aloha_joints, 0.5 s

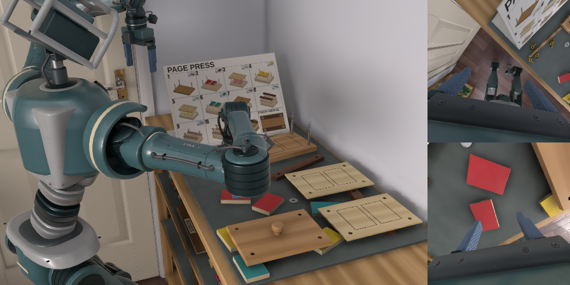R joints 114 84 -113 134 -88 89 -79, 310 -321 74, 0 0 -100, -79 -62 0, 72. L joints 138 37 -105 99 -51 98 -120, 389 150 310, 0 0 -100, 0 -100 0, 110. Torso joints 368. Base. Camera -485 -1026 708, 64 63 -43, 69 -72 -4
[2.403, 0.640, -1.840, 1.734, -0.888, 1.718, -2.088, 1.00, 1.985, 1.471, -1.966, 2.335, -1.528, 1.553, -1.380, 0.65, 0.368, 0.000, 0.000, 0.000]

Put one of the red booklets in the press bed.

[2.403, 0.639, -1.839, 1.732, -0.887, 1.719, -2.088, 1.00, 2.087, 1.378, -2.071, 2.222, -1.375, 1.499, -1.434, 0.65, 0.367, 0.000, 0.000, 0.000]
